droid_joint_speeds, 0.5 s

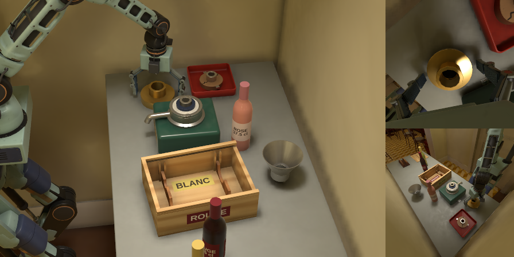R joints -12 39 14 99 -12 44 -42, 502 194 16, -1 0 -100, 96 -28 -1, 138. Torso joints 333. Base. Camera 407 -1457 1373, 9 73 -67, 99 -12 1

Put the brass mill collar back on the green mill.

[0.00, 0.00, 0.00, -0.01, 0.00, 0.01, 0.00, 0.44, 0.000, 0.000, 0.000, 0.000]
